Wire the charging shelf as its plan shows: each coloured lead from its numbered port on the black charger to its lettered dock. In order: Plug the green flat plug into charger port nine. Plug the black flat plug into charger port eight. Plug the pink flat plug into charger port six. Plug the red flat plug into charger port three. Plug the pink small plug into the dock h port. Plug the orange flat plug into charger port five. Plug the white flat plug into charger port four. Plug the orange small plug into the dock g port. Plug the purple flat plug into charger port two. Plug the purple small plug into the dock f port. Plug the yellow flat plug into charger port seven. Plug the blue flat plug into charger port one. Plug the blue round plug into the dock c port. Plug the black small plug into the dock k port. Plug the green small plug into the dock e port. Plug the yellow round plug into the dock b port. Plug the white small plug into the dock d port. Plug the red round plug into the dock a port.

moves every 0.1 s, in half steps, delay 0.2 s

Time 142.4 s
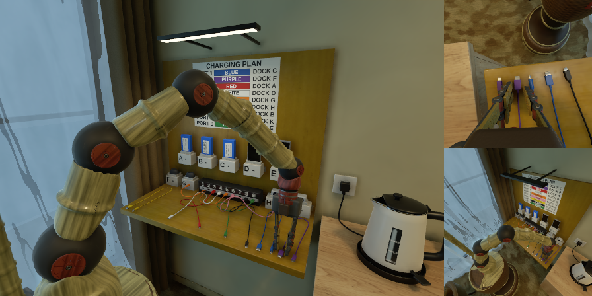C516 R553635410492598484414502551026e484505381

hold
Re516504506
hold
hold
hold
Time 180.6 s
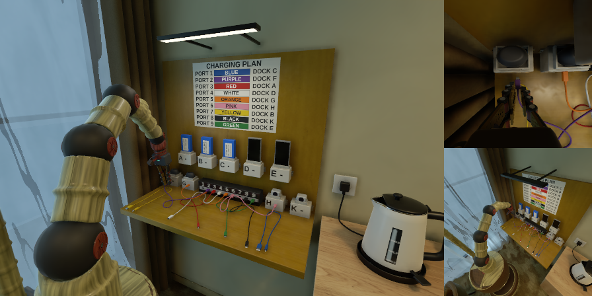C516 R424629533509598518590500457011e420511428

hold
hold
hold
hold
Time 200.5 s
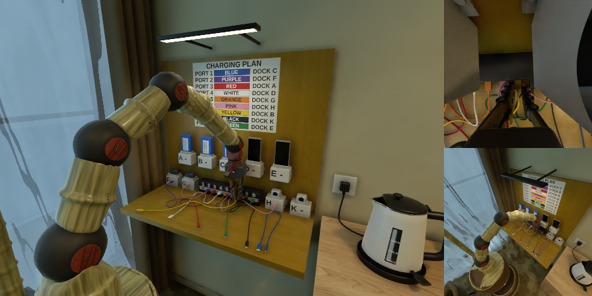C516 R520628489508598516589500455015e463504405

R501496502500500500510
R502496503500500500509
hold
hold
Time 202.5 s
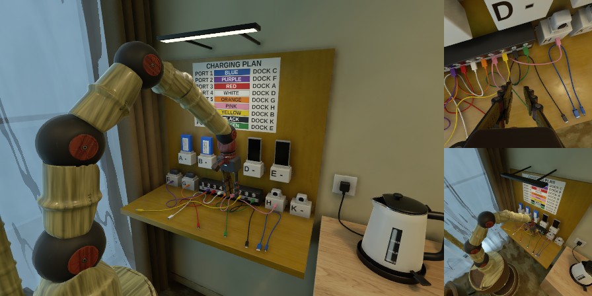C516 R514613465512598513568501427029e452489386

R516498459500562500504
R516502459500560500500
R518504460498560501503
R516504462498562501500
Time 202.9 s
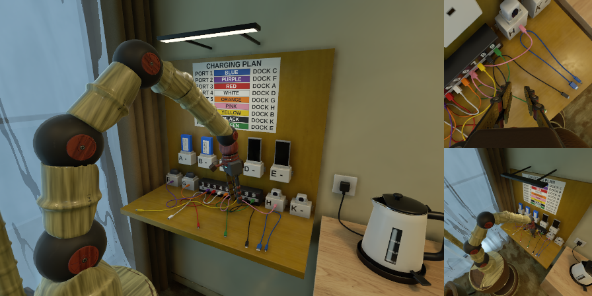C516 R518614457516598506528501404033e452488384

R516502462500562500500
R516502459500560500500
R516500459500560500504
R516502462499560498500
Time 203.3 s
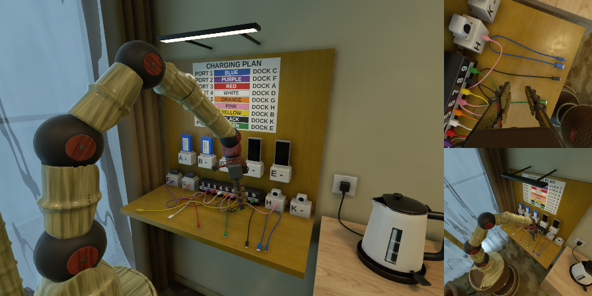C516 R521616450517599498488500401035e453489384

R515502460497560499503
R515502460500562500500
R515502460500562500500
R515502460500560500500
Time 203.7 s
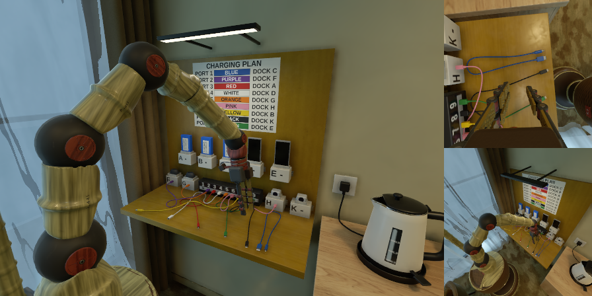C516 R525617441515598490446500416041e455490384

R516502462500560500504
R516500462500560500500
R516502462500560500500
R515502460498560501500
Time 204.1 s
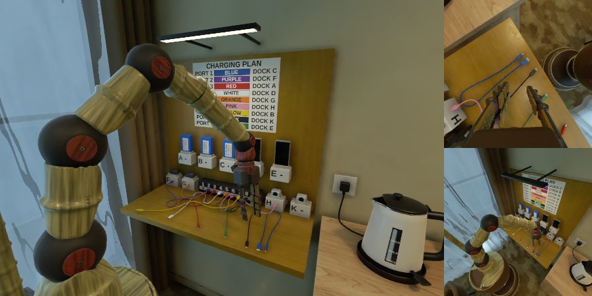C516 R529618432508599485411500454045e460491382

R515502460498560501503
R514502463499560498500
R514504465499558498500
R512516471500550500500
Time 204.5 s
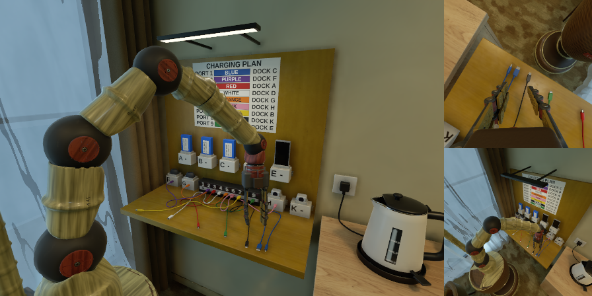C516 R532619425500598482400499493048e464493381

R512528481500538500500
R507534493500522500500
R504530502500510500500
R499518503
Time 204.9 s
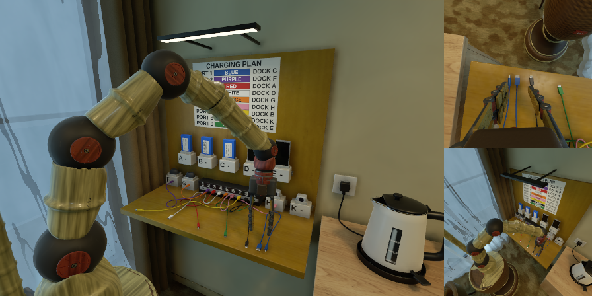C516 R536624418494598483405499532048e470496381

hold
R496498498
hold
hold
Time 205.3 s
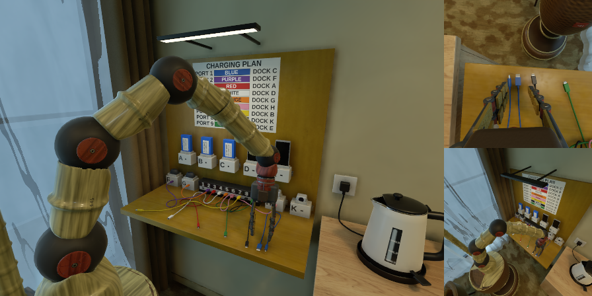C516 R536627419493598483406499535048e471497382

hold
R496512498499502498480
R494524494498502497476
R494518494499502498500
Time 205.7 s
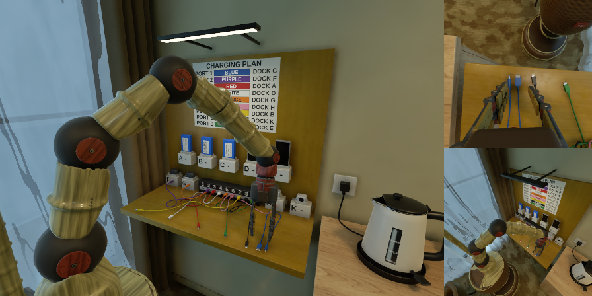C516 R536629419493598483406500535048e472498382

R496502498
hold
hold
hold
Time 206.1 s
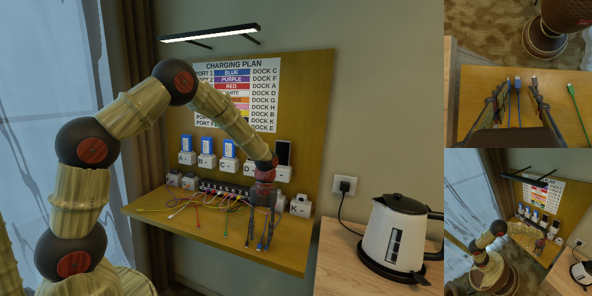C516 R535631418494598483407501536039e472498382

hold
hold
R497498499
R497506499
R497516499
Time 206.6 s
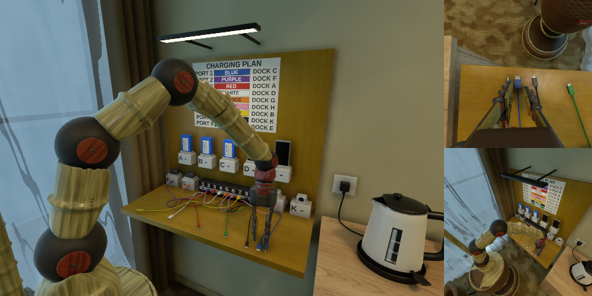C516 R535631418494598483407501536024e472498383

R499520498
R499516498
R496510498
R496506498500500500476
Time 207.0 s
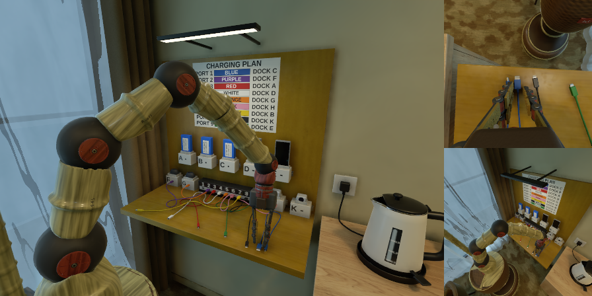C516 R535634418494598483407501536024e473500383

hold
hold
hold
hold
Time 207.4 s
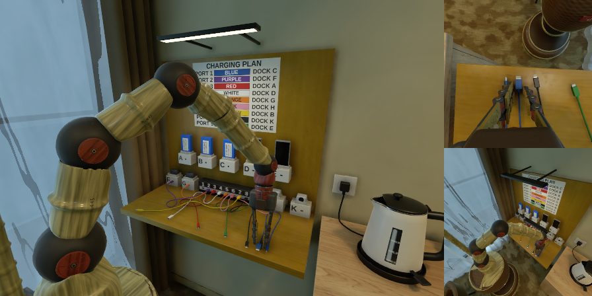C516 R536635418495598483407501536024e474500384

hold
hold
hold
hold
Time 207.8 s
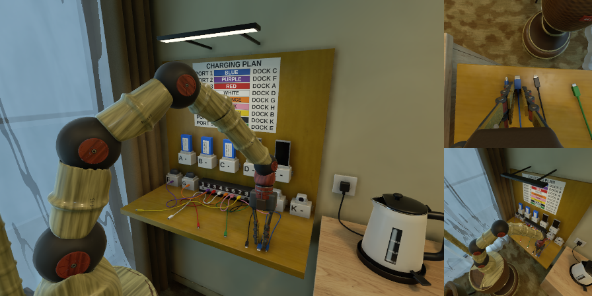C516 R536635418495598483407501536016e474500384

hold
hold
hold
R494476499
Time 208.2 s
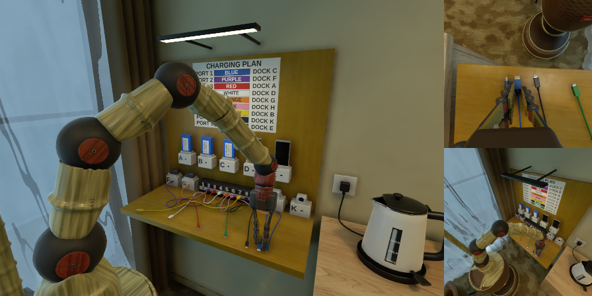C516 R536635418495598483407501536015e474500384

R493448500501496502500
R484430512500484500500
R470434524500470500500
R458456538500454500500
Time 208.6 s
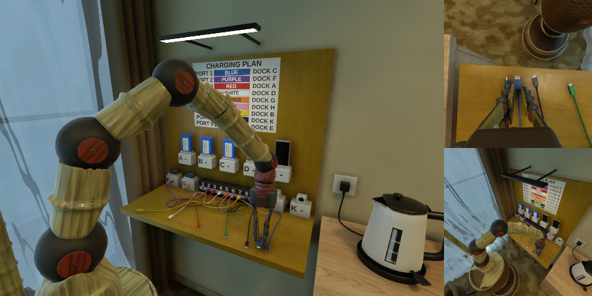C516 R535629419495598483406501534015e469496382

R450478548498444501500
R448490552498442501500
R448490552500440500500
R447490548500440500500
